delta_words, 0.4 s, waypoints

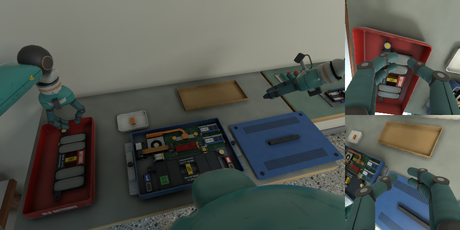R 336 452 488, -58 76 29, 71 28 65, 19, tips 0 -18 145, 12 17 147, -12 17 147. L -327 520 416, 0 100 0, 91 1 41, 17, tips 0 18 145, 12 -16 147, -12 -17 146. Base. Camera 592, 1 76 65, 100 -2 0

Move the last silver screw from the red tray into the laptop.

R right 0 close 1t500500500i500500500m500500500 L left 40 down 15 away 6 ccw 2 tipleft 1 close 1t500499500i500500500m500500500
